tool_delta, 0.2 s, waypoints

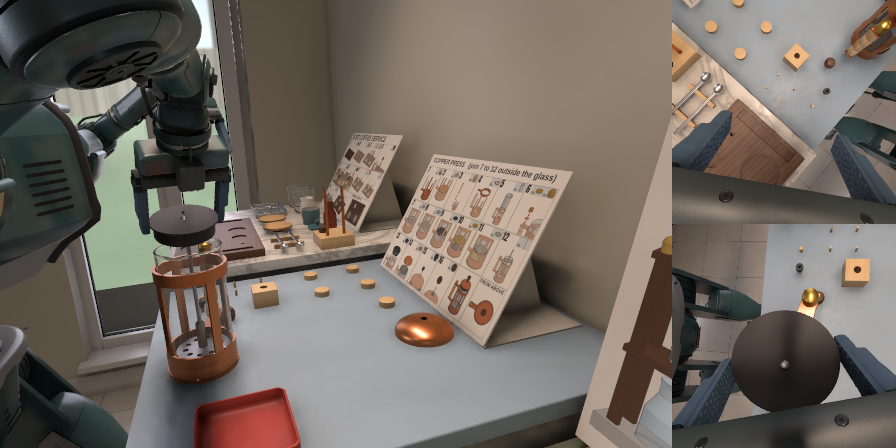R -231 129 611, -26 88 39, 84 1 54, 95. L -294 57 978, 30 91 -28, -68 0 -73, 98. Base. Camera 367, -1 24 97, 100 6 0

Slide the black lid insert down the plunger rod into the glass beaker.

R495500509500492500494 L500500500 B500500500
